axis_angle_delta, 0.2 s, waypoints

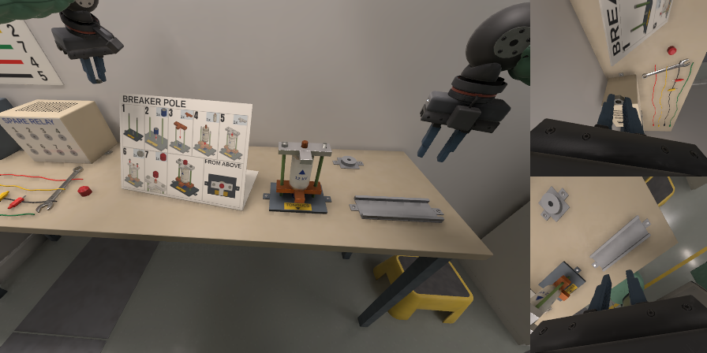R 476 -413 212, 0 0 -100, -57 -82 0, 27. L 803 418 309, 26 36 -89, -81 58 0, 16. Camera 143 -9 454, 76 -7 -64, -9 -100 0

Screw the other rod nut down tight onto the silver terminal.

right position: 0.0 0.0 0.0
left position: -2.9 -5.0 0.3; rotation: -0.68 0.73 0.09 0.3; gripper: 0.0
